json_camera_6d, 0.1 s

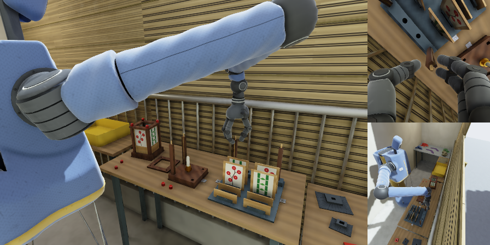R 263 79 1027, 4 95 31, -97 10 -20, 32, tips 0 -28 176, 15 26 178, -15 27 178. Base. Camera 595, -4 -95 -31
{"arm": {"position": [0.263, 0.079, 1.027], "rotation": [0.223, 0.293, -0.930, -0.974, 0.102, -0.202], "gripper": 0.032, "thumb": [0.000, -0.028, 0.176], "index": [0.015, 0.026, 0.178], "middle": [-0.015, 0.027, 0.178]}, "base": [0.000, 0.000, 0.000]}

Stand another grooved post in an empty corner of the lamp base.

{"arm": {"position": [0.263, 0.090, 1.031], "rotation": [0.222, 0.299, -0.928, -0.974, 0.104, -0.200], "gripper": 0.032, "thumb": [0.000, -0.028, 0.176], "index": [0.015, 0.027, 0.178], "middle": [-0.015, 0.027, 0.178]}, "base": [0.000, 0.000, 0.000]}
